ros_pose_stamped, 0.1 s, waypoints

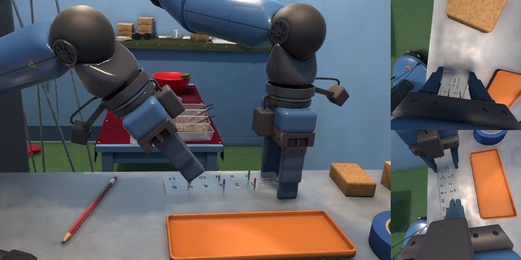R 566 -92 49, 45 43 -79, 69 -72 0, 2. L 655 19 15, 0 0 -100, 69 -72 0, 60. Camera 835 -508 276, -51 80 -32, 83 55 4
right_pose: {position: {x: 0.5655, y: -0.0923, z: 0.0495}, orientation: {x: -0.877, y: -0.352, z: -0.303, w: 0.122}}
right_gripper: {position: 0.0019}
left_pose: {position: {x: 0.6550, y: 0.0187, z: 0.0153}, orientation: {x: 0.928, y: 0.371, z: -0.002, w: 0.001}}
left_gripper: {position: 0.0598}

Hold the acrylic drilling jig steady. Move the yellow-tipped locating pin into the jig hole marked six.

right_pose: {position: {x: 0.5528, y: -0.1053, z: 0.0495}, orientation: {x: -0.880, y: -0.347, z: -0.302, w: 0.120}}
right_gripper: {position: 0.0002}
left_pose: {position: {x: 0.6548, y: 0.0191, z: 0.0113}, orientation: {x: 0.926, y: 0.378, z: 0.001, w: -0.001}}
left_gripper: {position: 0.0498}
